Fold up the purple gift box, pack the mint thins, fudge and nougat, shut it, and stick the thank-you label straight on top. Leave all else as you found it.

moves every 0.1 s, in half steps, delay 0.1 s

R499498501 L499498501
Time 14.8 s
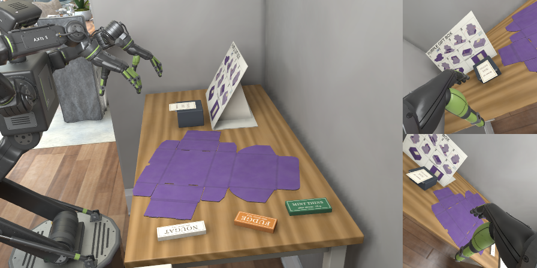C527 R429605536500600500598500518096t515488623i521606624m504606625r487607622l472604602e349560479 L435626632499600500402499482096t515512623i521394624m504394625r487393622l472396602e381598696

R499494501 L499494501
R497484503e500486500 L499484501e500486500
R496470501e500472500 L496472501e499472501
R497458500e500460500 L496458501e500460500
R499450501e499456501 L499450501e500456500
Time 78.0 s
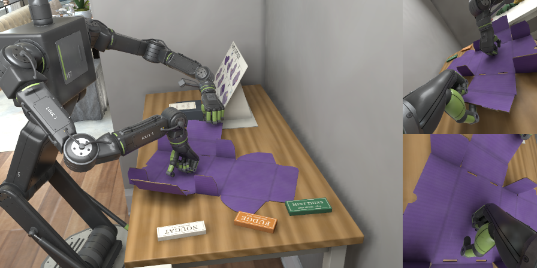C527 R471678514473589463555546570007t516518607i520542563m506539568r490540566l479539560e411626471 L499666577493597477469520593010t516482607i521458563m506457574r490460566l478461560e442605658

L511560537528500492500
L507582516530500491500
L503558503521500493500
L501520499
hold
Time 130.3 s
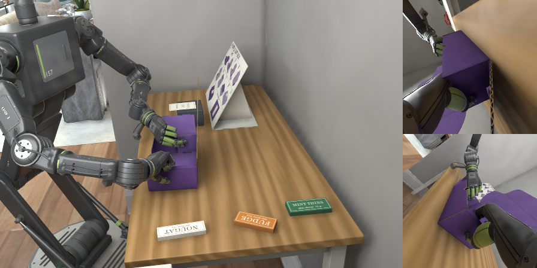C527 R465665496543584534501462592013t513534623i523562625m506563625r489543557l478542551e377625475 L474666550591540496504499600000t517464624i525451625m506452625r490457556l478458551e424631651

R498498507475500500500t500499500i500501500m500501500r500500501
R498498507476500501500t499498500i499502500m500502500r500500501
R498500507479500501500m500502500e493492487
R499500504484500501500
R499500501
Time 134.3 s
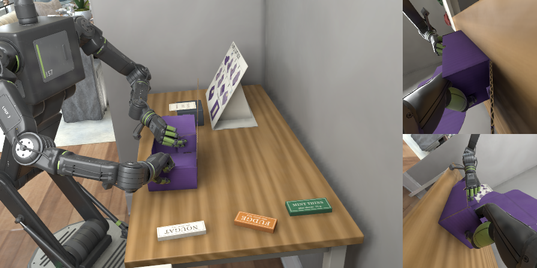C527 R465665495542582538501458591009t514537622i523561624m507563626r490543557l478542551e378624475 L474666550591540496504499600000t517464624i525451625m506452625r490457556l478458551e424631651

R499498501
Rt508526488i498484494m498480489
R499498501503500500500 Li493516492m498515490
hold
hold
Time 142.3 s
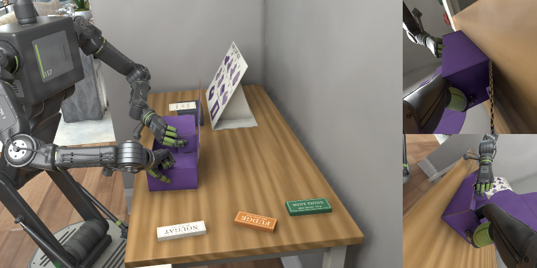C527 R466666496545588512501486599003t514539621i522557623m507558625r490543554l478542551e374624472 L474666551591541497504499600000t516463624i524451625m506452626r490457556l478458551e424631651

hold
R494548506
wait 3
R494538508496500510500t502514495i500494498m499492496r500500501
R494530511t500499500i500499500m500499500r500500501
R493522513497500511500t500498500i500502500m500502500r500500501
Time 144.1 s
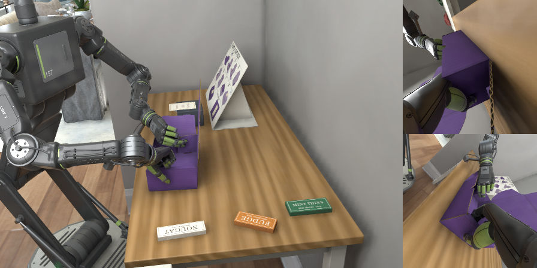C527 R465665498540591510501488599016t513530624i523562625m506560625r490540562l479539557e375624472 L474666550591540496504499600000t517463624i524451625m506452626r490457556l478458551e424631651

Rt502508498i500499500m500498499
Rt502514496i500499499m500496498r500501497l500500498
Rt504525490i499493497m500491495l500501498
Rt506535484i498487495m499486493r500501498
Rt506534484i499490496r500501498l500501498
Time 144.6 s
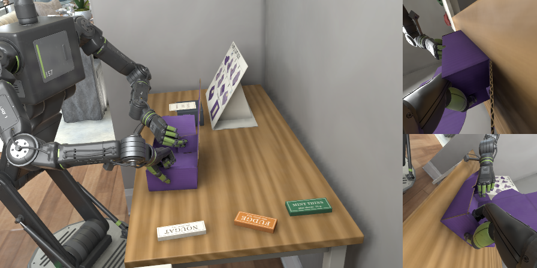C527 R465666497539591510502489599007t512533623i522556622m506555623r490542558l479541554e375624472 L474666550591540496505499600000t517463624i524451625m506452626r490457556l478458551e424631651

Rt506534484i499493498l500501498
R497502508m500490496r500500498
R498502507504500501500
R498502507507500502500t506533484i499493497m500489495l500500499
R497502506508498500500
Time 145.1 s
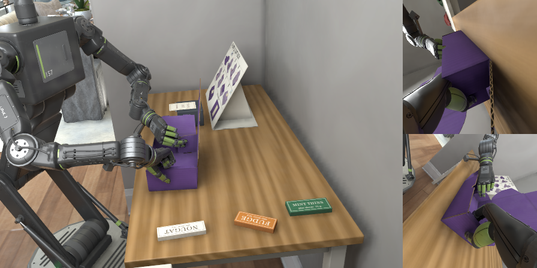C527 R465666497539591511502487599003t512536623i522554622m507554624r490543556l478542551e375624472 L474666550591540496505499600000t517463624i524451625m506452626r490457556l478458551e424631651

R497502506510498499500
R497502506511500500500i499492496m498489494
R497502506513500502500
R499504504514500500500 L503510506
R499504504514500500500
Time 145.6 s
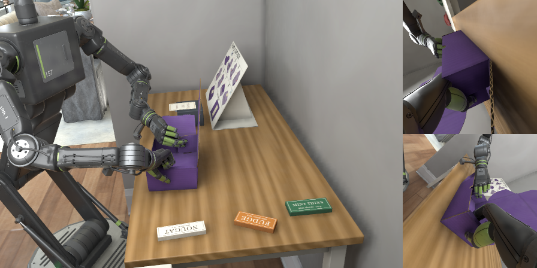C527 R465666496540590519502478598003t512536623i522554622m506555624r490544556l478542551e376624473 L474666550591540496505499600000t517463624i524451625m506452626r490457556l478458551e424631651

R499504504516500502500
R499504504513500502500
R497504503511500500500
R497504503511500500500
R497504503511500503500
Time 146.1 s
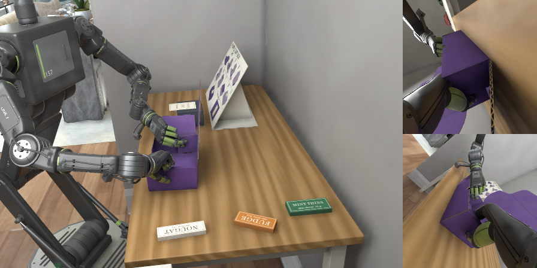C527 R465666496540587529501468595003t511536623i522554622m506555624r490544557l478542551e376625474 L474666550591540496505499600000t517463624i524451625m506452626r490457556l478458551e424631651

R500504503510500502500
hold
R499504504t506531485i499491496m499487493
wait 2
R499506504
R499510504500498503500
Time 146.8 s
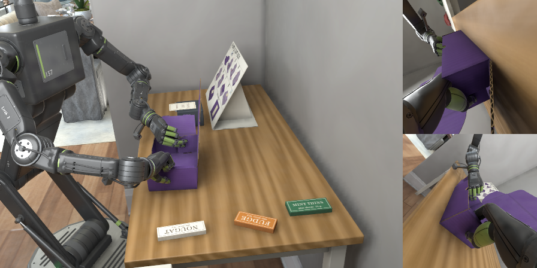C527 R465666496540586533502464593003t511537622i522554623m506556625r490544557l478542551e377624475 L474666550591540496505499600000t517463624i524451625m506452626r490457556l478458551e424631651

R499516504497498503500
R497522506493500501500
R498528507491500503500
R498534507490500504500t508530485i499491496m499485491 L501510504
R498538507490500504500
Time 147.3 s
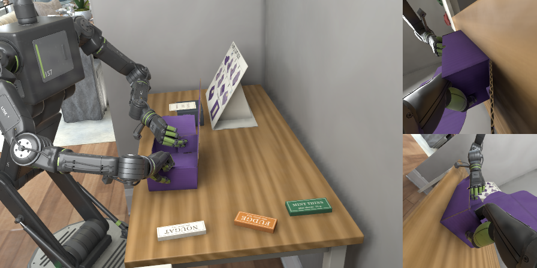C527 R465666496541586529501468595003t511537622i522555623m505557625r490544557l478542551e377624474 L474666551591540496504499600000t517463624i525451625m506452626r490457556l478458551e424631651

R497540508489500505500
R496542507487500507500
R496544507487500507500
R496546507490500507500
R496546507490500507500 L501512504
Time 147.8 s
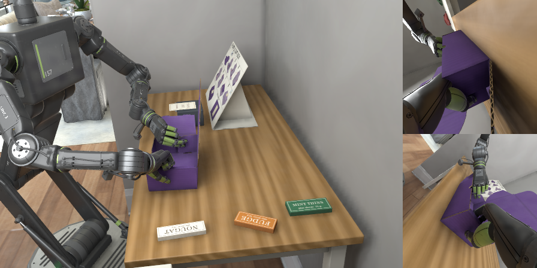C527 R465666496542588522501475597003t513537622i523555623m500557625r491543555l478542551e376624474 L474666551591540497504499600000t517463624i525451625m506452626r490457556l478458551e424631651

Lt502465482
R496548507493500507500
hold
hold
hold
R496546507494500508500
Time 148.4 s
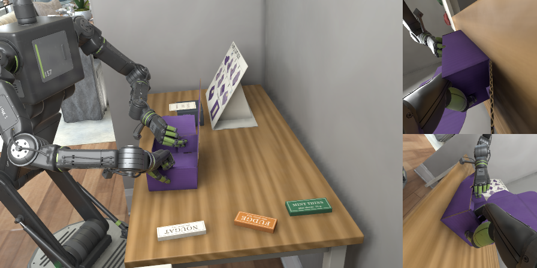C527 R465666496542589520501478598003t513537622i523555623m501557625r491543554l478542551e376624473 L474666551591540497504499600000t517463624i525451625m506452626r490457556l478458551e424631651

R496546507491500508500
R496546507490500507500
hold
R496548507491500508500
R496548507491500508500
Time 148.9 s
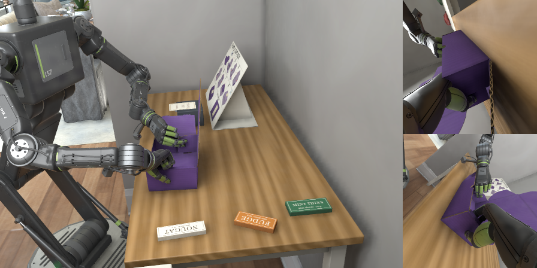C527 R465666496542589517501481598003t513537622i523555623m501556624r491543554l478542551e376624473 L474666551591540497504499600000t517463624i525451625m506452626r490457556l478458551e424631651

R496546507491500508500
R496546507493500507500
hold
hold
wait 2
R497546506494500508500
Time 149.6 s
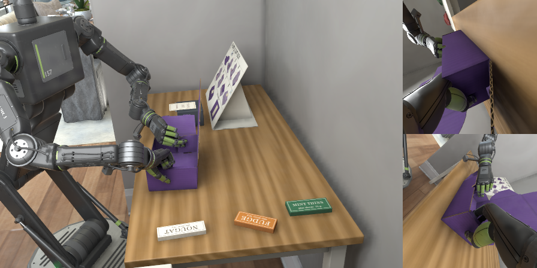C527 R465666496542590513501485599003t513537622i523555623m501556624r490543553l478542551e375624473 L474666551591540497504499600000t517463624i525451625m506452626r490457556l478458551e424631651

R497546506491500508500
R496546507491500508500
R497546506493500507500
R497546506493500507500
hold
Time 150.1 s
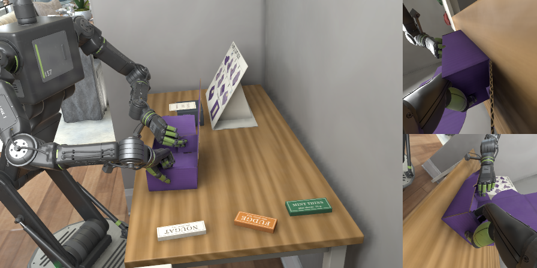C527 R465666496542590509501489599003t513537622i523555622m501556624r490543553l478542551e375624472 L474666551591540497504499600000t517463624i525451625m506452626r490457556l478458551e424631651

R496546504494500508500
hold
hold
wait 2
R497536506501500507500t504520492i499495498m504490495r500500501
R497528506504500507500t501503499i500499500m501498500
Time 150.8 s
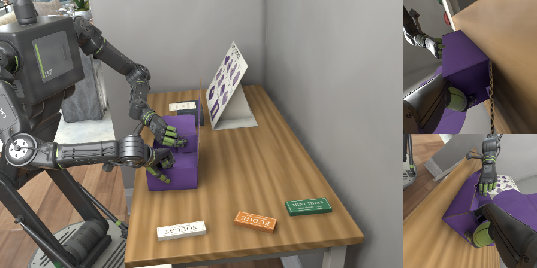C527 R465666496542590507501491600003t512537622i523554622m501555623r490543553l478542551e375624472 L474666551591540497504499600000t517463624i525451625m506452626r490457556l478458551e424631651

R498520507t500498500i500502500m499502500
R498514507503500506500
R498506507504500504500i500502500
R499500504
R499500504t502501500i500502501m501502501r500499502l500499501
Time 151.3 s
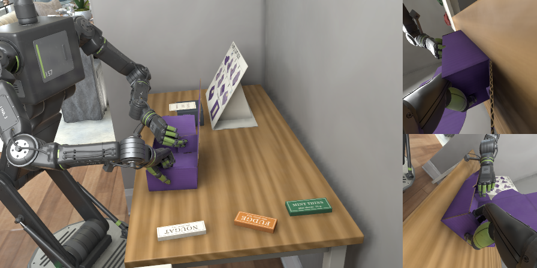C527 R465666497540591511502488599010t511531623i523557623m500558624r490543554l478542551e375624473 L474666551591541496504499600000t517463624i525451625m506452626r490457556l478458551e424631651

R500500503501500501500t504500501i501507503m503502501r500497511l501497509
R500500503t504505500i501504502m506502501l501498508
Rt503511498i501500500m504498499r500499506l501500504 L503510506
Rt502512497i500497499m502496498r499501499l501501498
Rt502512497i499497499m500494497
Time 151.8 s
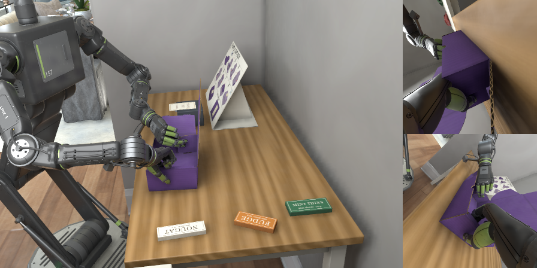C527 R465665497540591512502486599015t514531624i524562625m505561625r490540562l478539558e375624473 L474666550591541496505499600000t517463624i525451625m506452626r490457556l478458551e424631651

Rt503523491i498492497m500490495r500501497l501500498
Rt505534484i498487495m500486493l500500498
Rt506534483r500501497l500500498
Rt506534483i499492497m499490495l500501498
Rt506534484m499490495r500501498l500501498
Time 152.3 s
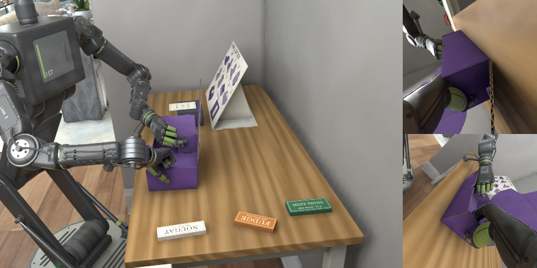C527 R465666497540591511502487599003t514535623i522553622m506554622r490543558l478540554e375624472 L474666550591540496505499600000t517463624i525451625m506452626r490457556l478458551e424631651

R497502506504498501500m499489495r500500498l500501498
R497502506506498500500l500501498
R497502506508500500500
R497502506508500500500i499491496m499488494
R497502506510500502500
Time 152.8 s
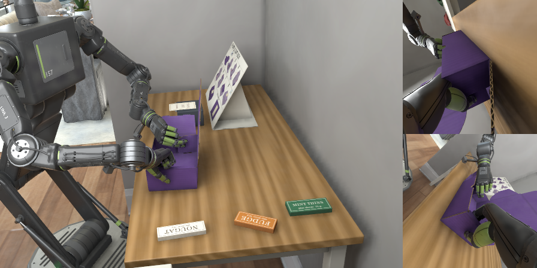C527 R465666496540590515501483599003t514536623i522554622m506555623r490543556l478542551e375624473 L474666550591540496505499600000t517463624i525451625m506452626r490457556l478458551e424631651

R499504504513500502500
R497504503514500500500
R497504503514500500500
R499504501516500502500
R499504501516500502500
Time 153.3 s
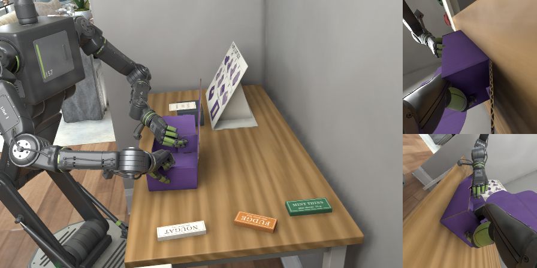C527 R465666496540588524501473596003t513536623i523554623m504556624r490543557l478542551e376625474 L474666550591540496505499600000t517463624i525451625m506452626r490457556l478458551e424631651

R499504501513500502500
R499504501511500500500
R499504501511500500500
hold
R499504501507500502500
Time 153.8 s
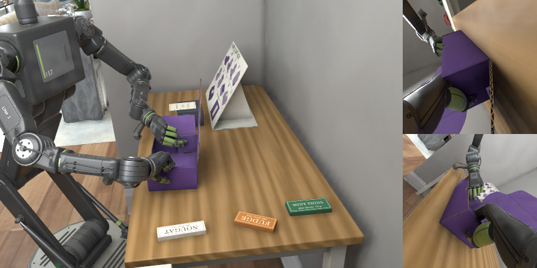C527 R465666496540585533501464593003t513536623i523554623m504557624r490543557l478542551e378624475 L474666550591540496505499600000t517463624i525451625m506452626r490457556l478458551e424631651

hold
hold
Rt508531485i498491496m501485491
hold
R499504504
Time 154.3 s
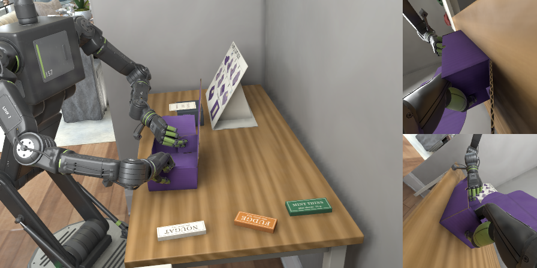C527 R465666496540585535501462592003t513537623i523555623m507557625r490543556l478542551e379624475 L474666550591540496505499600000t517463624i525451625m506452626r490457556l478458551e424631651

R497508506499500501500t507530485i498489495m496482489
R497514506496500501500m496481488
R496520507494500503500
R496526507491500503500
R497530506489500503500t506530484m500485492 L501510504
